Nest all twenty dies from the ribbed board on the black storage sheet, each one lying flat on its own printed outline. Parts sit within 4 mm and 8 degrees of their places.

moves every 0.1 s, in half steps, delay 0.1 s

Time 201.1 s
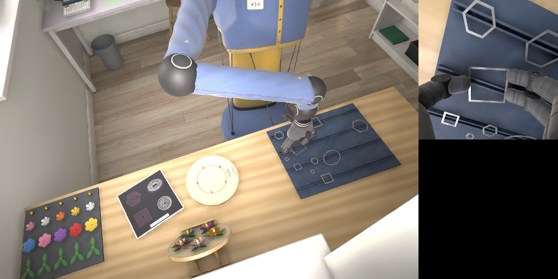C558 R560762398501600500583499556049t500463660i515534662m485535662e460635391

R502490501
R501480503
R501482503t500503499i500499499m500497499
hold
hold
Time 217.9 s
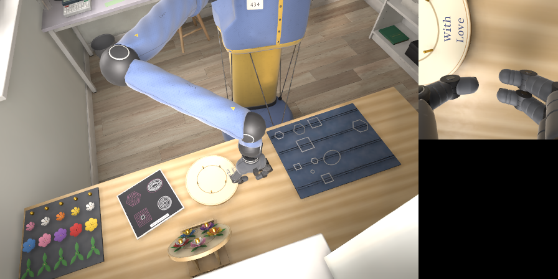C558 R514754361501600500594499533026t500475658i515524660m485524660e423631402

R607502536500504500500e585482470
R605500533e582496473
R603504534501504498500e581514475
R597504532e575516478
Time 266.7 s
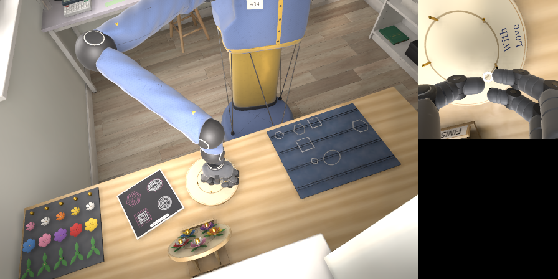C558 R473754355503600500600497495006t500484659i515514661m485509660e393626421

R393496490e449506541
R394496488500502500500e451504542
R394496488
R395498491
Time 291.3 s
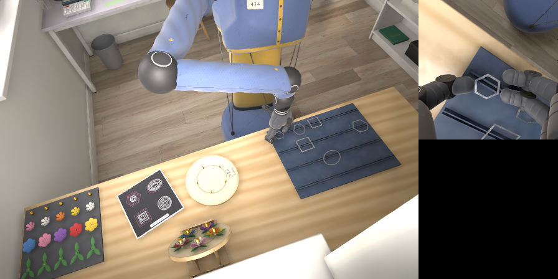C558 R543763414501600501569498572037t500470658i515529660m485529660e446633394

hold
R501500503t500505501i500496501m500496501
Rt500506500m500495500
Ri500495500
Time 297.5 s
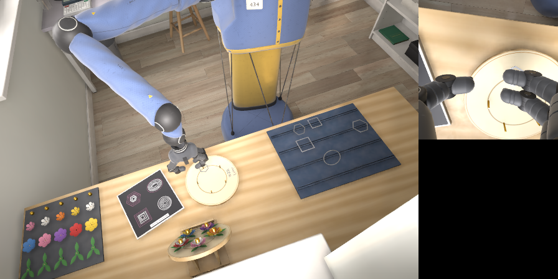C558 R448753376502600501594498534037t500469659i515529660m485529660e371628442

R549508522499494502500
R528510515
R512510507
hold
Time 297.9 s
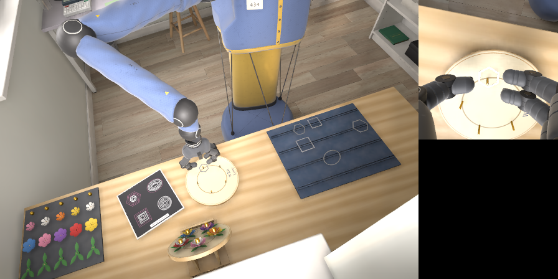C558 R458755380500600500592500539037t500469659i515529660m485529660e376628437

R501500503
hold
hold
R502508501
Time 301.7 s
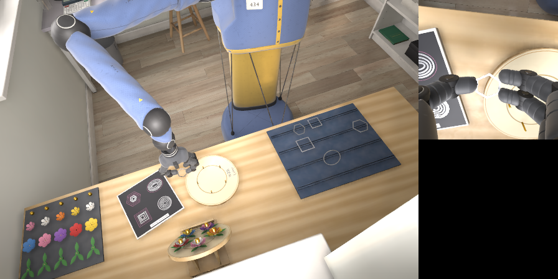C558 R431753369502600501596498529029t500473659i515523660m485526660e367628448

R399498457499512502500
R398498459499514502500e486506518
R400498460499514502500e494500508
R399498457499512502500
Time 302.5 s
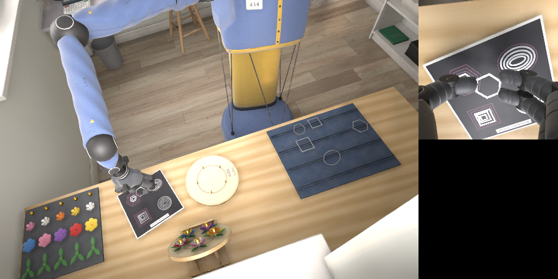C558 R388757351502600501600498510029t500473659i515523660m485526660e364632451

R462532483497508501500e509518484
R484530493e508516486
R496522500
R502508501
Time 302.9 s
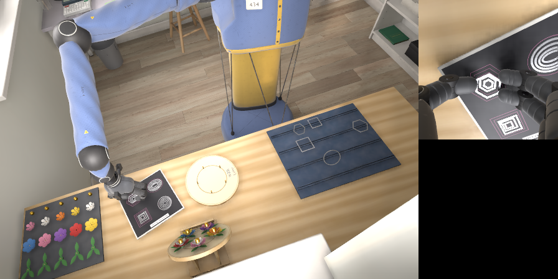C558 R383763349502600501600498506029t500473659i515523660m485526660e365634449

R503500503
hold
hold
Rm500498499
R502498501t500501500m500499500
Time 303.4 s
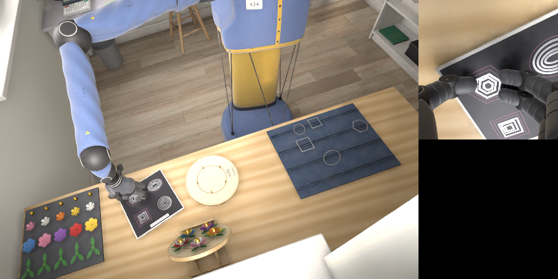C558 R383764349501600500600499506029t500473659i515523660m485526660e365635449

Rt500499500i500501500m500501500
Rt500497500i500503500m500502500
Rt500496500i500504500m500504500
hold
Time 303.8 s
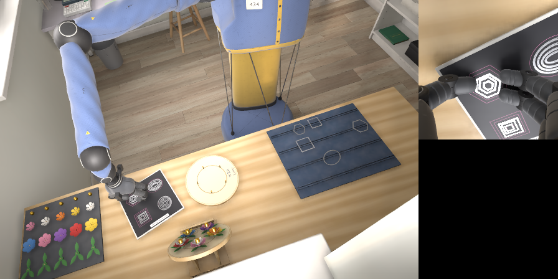C558 R383764349501600500600499506031t500472659i515525660m485527660e365635449

Rt500498500
Rt500498500
Rt500499500
hold
R501494503
R501488503
R503482503t500501500i500501500
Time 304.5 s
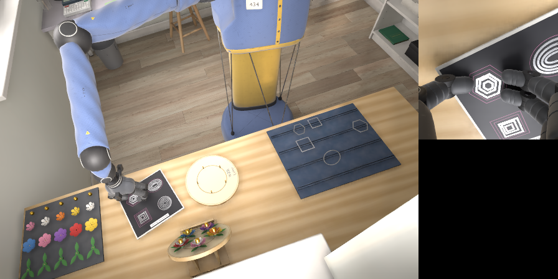C558 R383764349501600500600499506037t500469659i515527660m485529660e365634449

Ri500502500
hold
R502496501
hold
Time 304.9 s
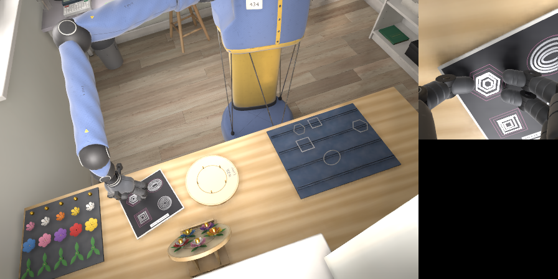C558 R383762349501600500600499506037t500470659i515529660m485529660e365634449

R504494502t500496500i500504500m500504500
R508484506t500495500i500505500
R522474510
R546470520
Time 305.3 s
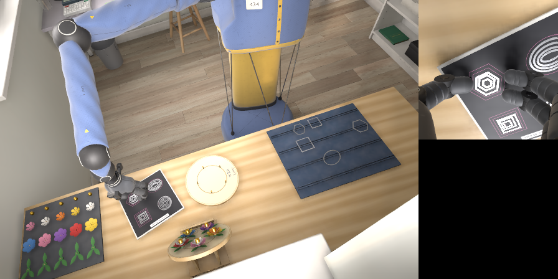C558 R384761349501600500600499506044t500466659i515533660m485533660e364633450

R572470530500498500500
R590476538e503490497
R601482543502496501500
R603488543
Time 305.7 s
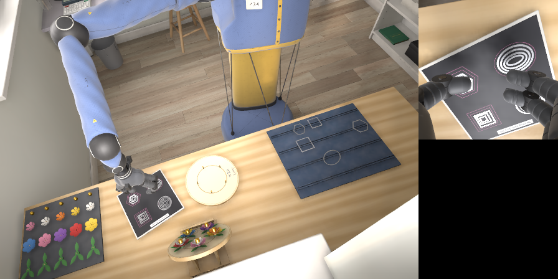C558 R400756355501600499600499507046t500465659i515534660m485533660e364631452

R603492543501496498500
R605492544501496498500e511496485
R605492544
R606490542501496498500
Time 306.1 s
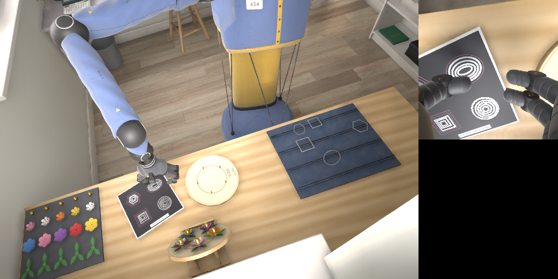C558 R422754364500600499599500510046t500465659i515534660m485533660e366630449

R601494543503496499500
R602494541501496498500e528496466
R604496542500496500500e532494462
R605496544e536498459
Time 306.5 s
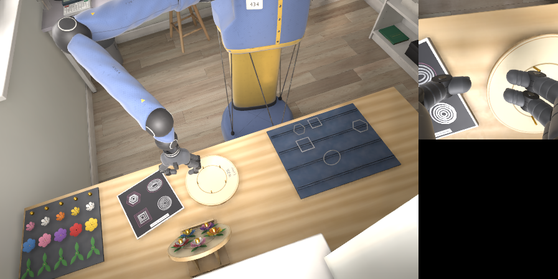C558 R444754372500600500599500513046t500465659i515534660m485533660e371628442

R605498544501496498500e542500455
R604498542501496498500
R603498543501496498500
R603498543e552502451
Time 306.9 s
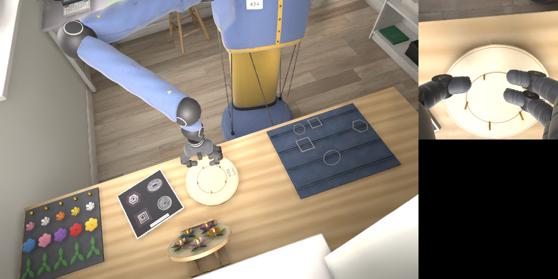C558 R463753380500600499599500515046t500465659i515534660m485533660e378628434

R604496542501496498500e560498448
R606496542e562498449
R605498544501496498500
R603500543500496500500
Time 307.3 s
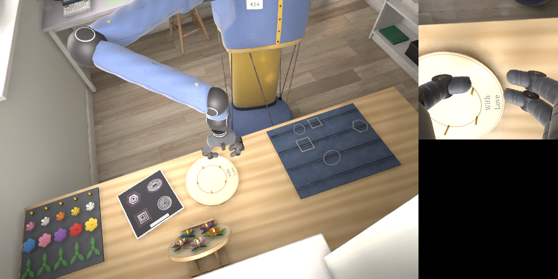C558 R485754389500600500599500517046t500465659i515534660m485533660e391627422

R601500543500496500500
R603500543501496498500e576506451
R605500544501496498500e583504451
R606500542e593506452
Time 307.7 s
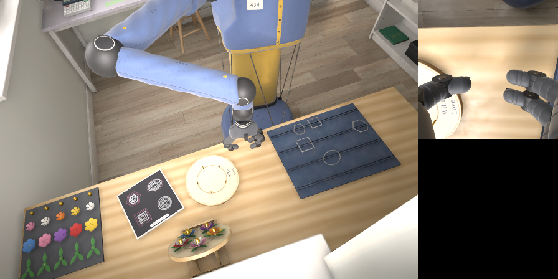C558 R510754399500600500598500520046t500465659i515534660m485533660e413628407

R604500542500496500500e592508455
R604500542e595510459
R603500543500496500500e598510462
R603500543501496498500e597510468
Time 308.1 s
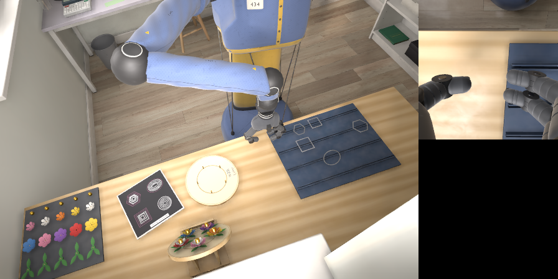C558 R532755407500600500597500522046t500465659i515534660m485533660e436629398

R605500544501496498500e606512472
R603500543e606512477
R606498542500496500500
R603500543
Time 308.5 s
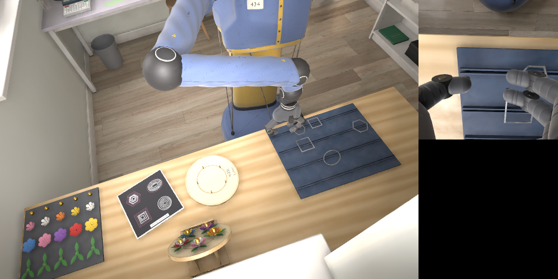C558 R551755415500600500597500524046t500465659i515534660m485533660e454630393

R601502543500496500500e611488492
R598504541499496497500e617470501
R589504537e599480504
R574508530501498498500e579506504
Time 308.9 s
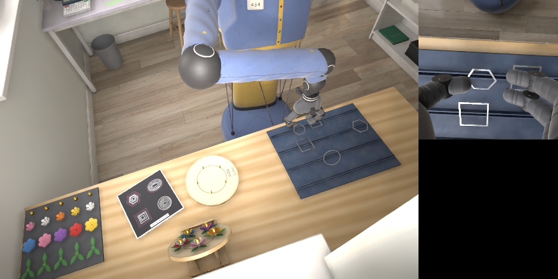C558 R575756424500600500596500527046t500465659i515534660m485533660e485626391

R557512525501498498500
R536512514
R516514507
R507508503
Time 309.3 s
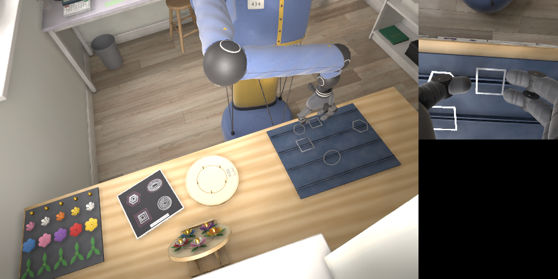C558 R585759428500600501596499528046t500465659i515534660m485533660e493629391

hold
hold
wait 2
R501500503
R499500502
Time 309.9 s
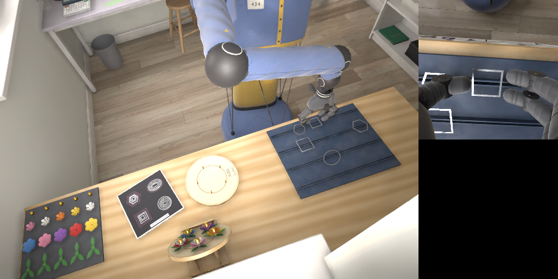C558 R586760428501600500596499528046t500465659i515534660m485533660e494630391

R499500502
hold
hold
R502504501
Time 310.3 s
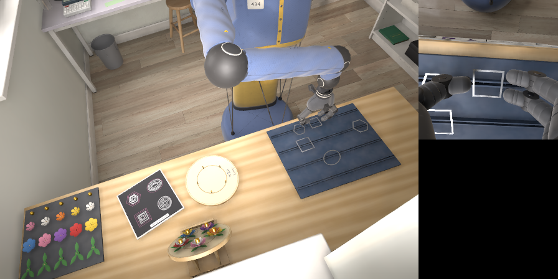C558 R586760428501600500596499528046t500465659i515534660m485533660e494630391

R502512501
R502512501
R501508503
R501504503
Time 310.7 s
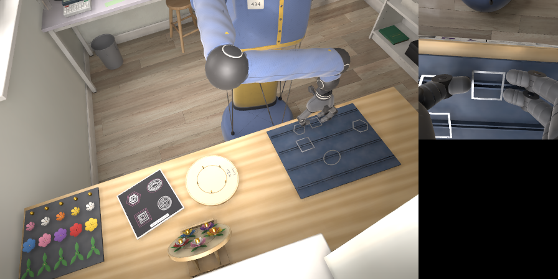C558 R586762428501600501596499528046t500465659i515534660m485533660e494632391

Rm500501500
hold
hold
hold
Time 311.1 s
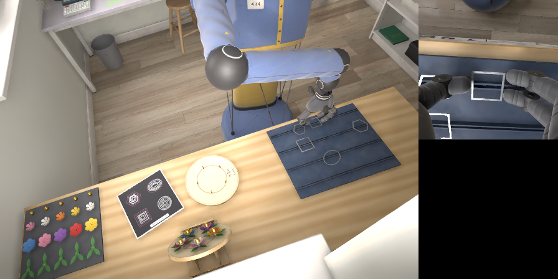C558 R586763428501600500596499528046t500465658i515534660m485533659e494633391

Rt500503500i500496500m500497501
Rt500504500i500495500m500496501
Ri500495500
Ri500499500m500500501
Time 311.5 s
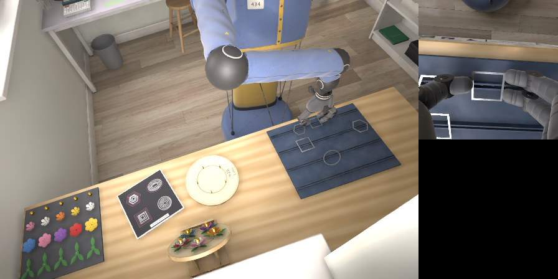C558 R586763428501600500596499528041t500467658i515531660m485531660e494633391

Rt500503499m500499500
Ri500499499
hold
R502492501t500502500
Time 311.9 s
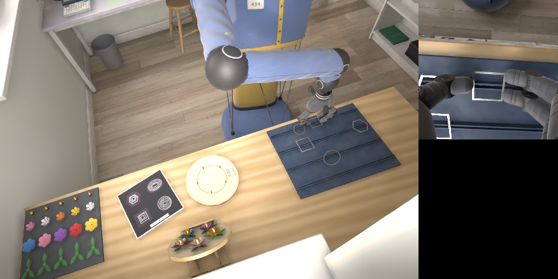C558 R586763428501600500596499528040t500468658i515531660m485531659e494633391

R501484503
R501486503
hold
hold
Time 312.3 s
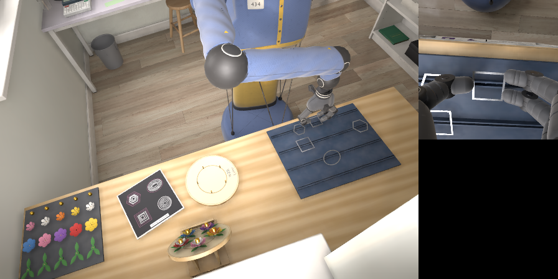C558 R586761428501600500596499528040t500468659i515531660m485531660e493631391

R495486498
R484476491
R460474478
R434480466500498500500e424478499
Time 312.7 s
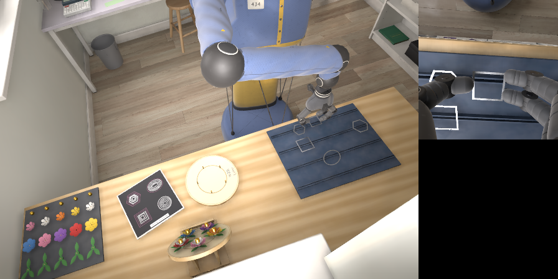C558 R581757426501600500596499528040t500468659i515531660m485531660e488628391

R415486456500496500500e402478500
R408490451e394484503
R404494451501496503500e390490506
R404496449501496503500e390488511
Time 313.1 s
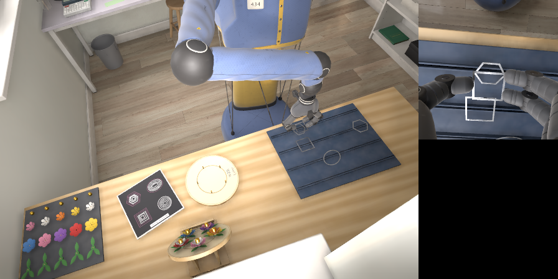C558 R565755417501600500595499530040t500468659i515531660m485531660e472625391

R404496449499496502500
R405494452500496500500
R405496452500496500500e397492525
R406496450499496502500
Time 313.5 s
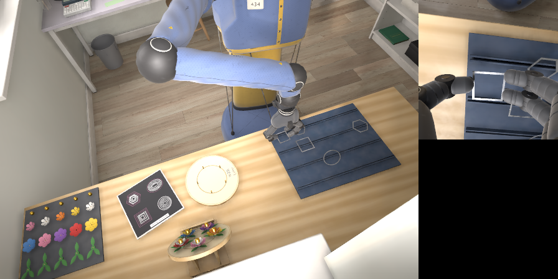C558 R541755405502600501594498534040t500468659i515531660m485531660e443622397

R406496450499496502500
R404496451499496502500
R402496450499496502500e410494537
R404494451500496500500e412492540
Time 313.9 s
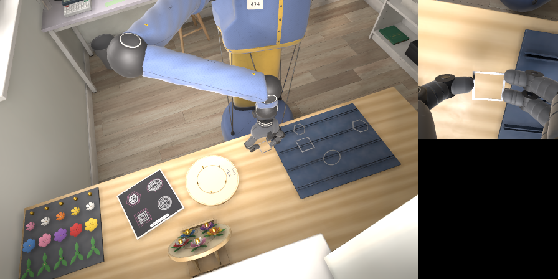C558 R520755394501600500593499537040t500468659i515531660m485531660e423621404

R406494450500496500500e421496540
R406496450499496502500e426496539
R406496450499496502500
R404494449499496502500
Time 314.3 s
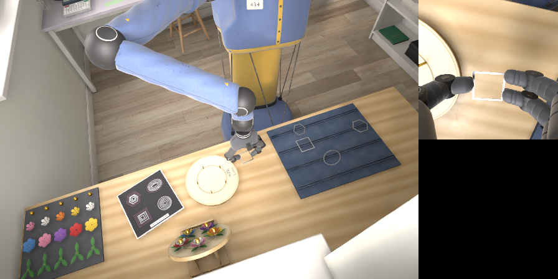C558 R499754383501600501592499540040t500468659i515531660m485531660e406619413

R404496449499496502500
R405498452499496502500e444502537
R404498451499496502500e449498536
R406496450e454500534
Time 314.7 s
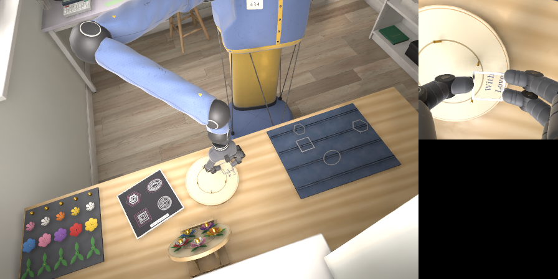C558 R481754373501600501591499542040t500468659i515531660m485531660e397620420

R404496449499496502500e460506531
R404496449500496500500e463504530
R406496450500496500500e461520529
R405498452499496502500e463536525
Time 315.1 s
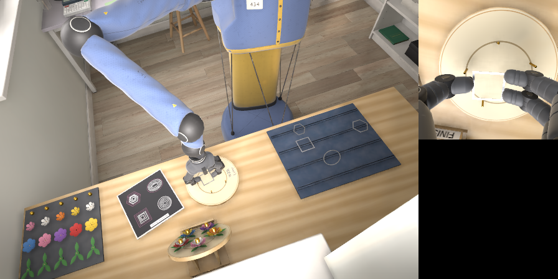C558 R457753361502600501589498545040t500468659i515531660m485531660e386621428

R401500452499496502500e468528523
R406496450497496501500e479512517
R404498449497496501500e486508511
R406500450499496502500e494510504
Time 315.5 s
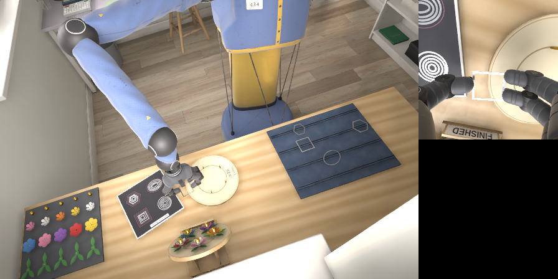C558 R436754350502600501588498548040t500468659i515531660m485531660e380624433

R406502450499496502500e498512499
R404504449499496502500e496524500
R402504450497496503500e497532497
R407506453e504528491
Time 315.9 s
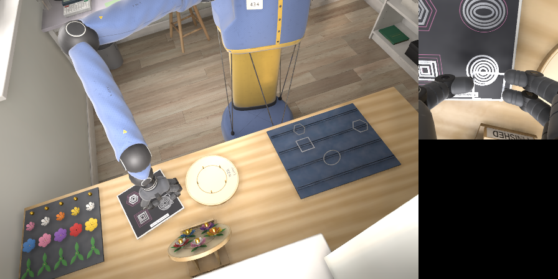C558 R415755339501600501586498551040t500468659i515531660m485531660e379628434

R415508454497496501500
R423514457499496502500
R438520466499496502500
R458526477
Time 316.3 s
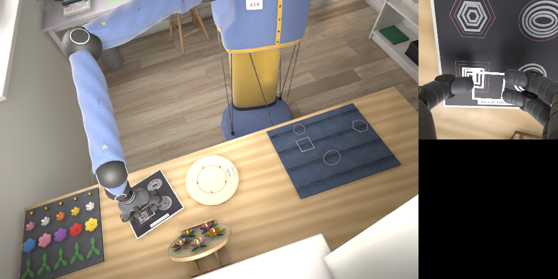C558 R399758331501600502585498553040t500468659i515531660m485531660e381631431

R480524491
R494520499
R501510503
R504502502497500501500
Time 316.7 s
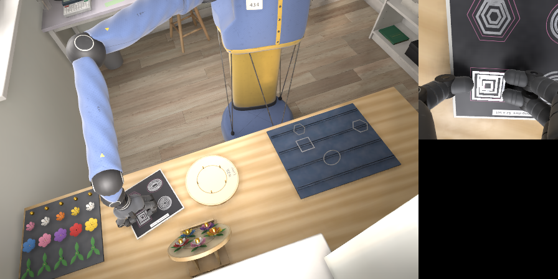C558 R395764328501600501584499554040t500469659i515531660m485531660e382635429

hold
hold
R503496503500502500500
hold
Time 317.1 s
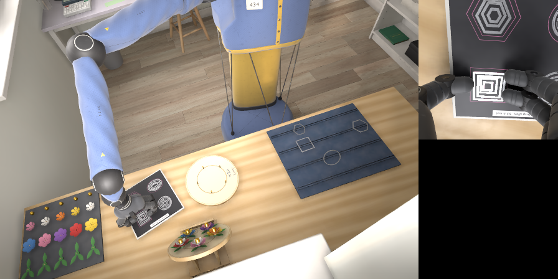C558 R395764328501600500585499553040t500469659i515531660m485531660e382635429

hold
hold
hold
R503494503
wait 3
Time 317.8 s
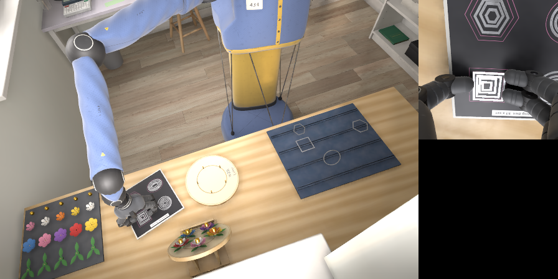C558 R395764329501600501585499553040t500469659i515531660m485531660e382635430

Rm500499500
Rt500499500i500501500m500501500
Rt500497500i500503500m500502500
Rt500496500m500503500
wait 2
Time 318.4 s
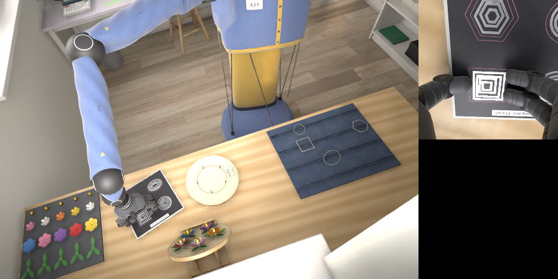C558 R395764329501600501585499553046t500465659i515534660m485534660e382635430

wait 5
R504494502
R504490502
R502486501
R501486503
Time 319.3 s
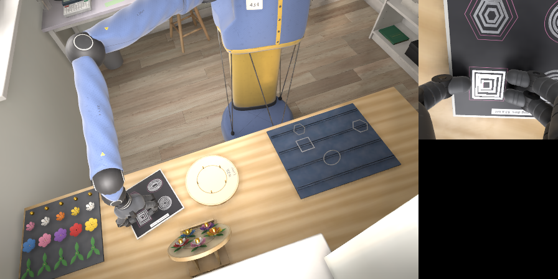C558 R395763329501600501585499553046t500465659i515534660m485534660e382634430

R501490503
hold
hold
hold
R501482503
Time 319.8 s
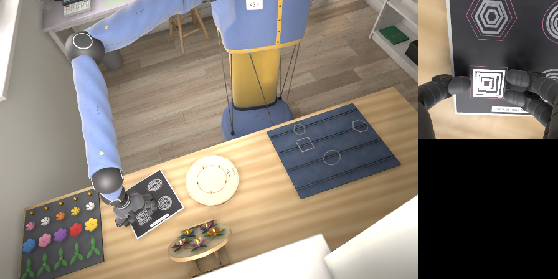C558 R395762329501600501585499553046t500465659i515534660m485534660e382634430

R507468505
R534466522500502500500e498482504
R564472537e495486507
R586478549500504500500e491492509
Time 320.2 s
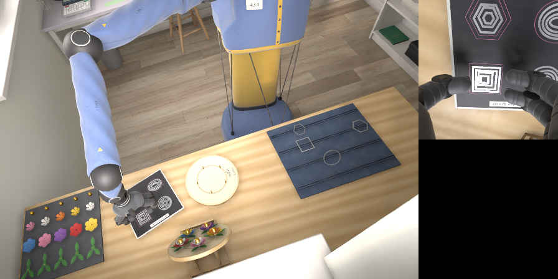C558 R400757331501600500585499552047t500465659i515534660m485534660e380630432

R592488554
R598490554501504498500
R600490555503504499500
R598490554503504499500e504500495
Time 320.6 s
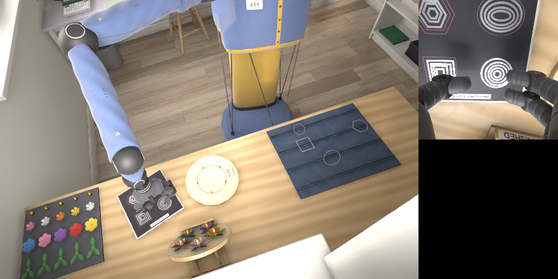C558 R419755342501600500587500550047t500465659i515534660m485534660e377629435

R598492554503504499500e508496492
R598492554501504498500e512500488
R598494554501504498500e513506486
R600496555502504496500e516506483
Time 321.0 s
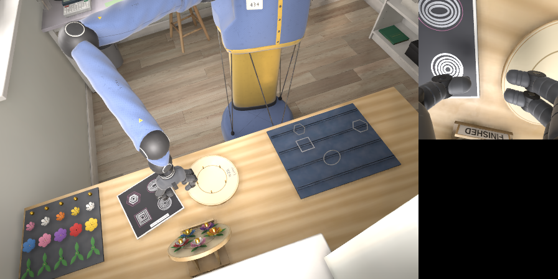C558 R440753353501600500588499547047t500465659i515534660m485534660e379628433

R598500554503504497500e520506478
R598498554503504499500e524506476
R598496554501504498500e527506475
R598496554501504498500e533506471
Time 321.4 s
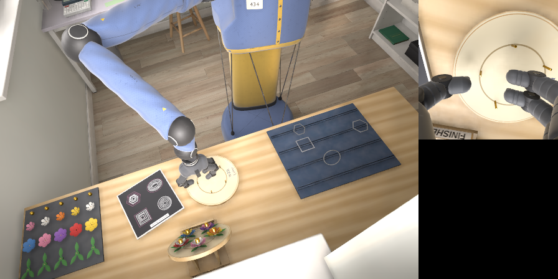C558 R461754364501600501590498544047t500465659i515534660m485534660e384628428

R598496554501504498500e536508468
R598498554501504498500e539506467
R597498554501504498500e541506466
R597496554501504498500e547508464
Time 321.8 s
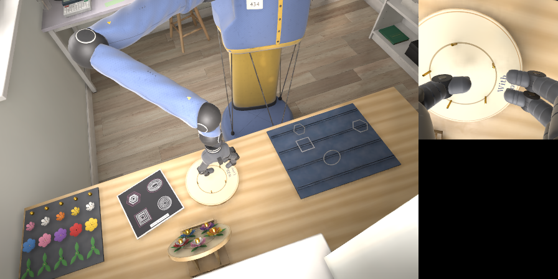C558 R482754375502600501591498541047t500465659i515534660m485534660e393628421

R598496554e552508462
R598500554501504498500e559506460
R597500554501504498500
R598500554501504498500
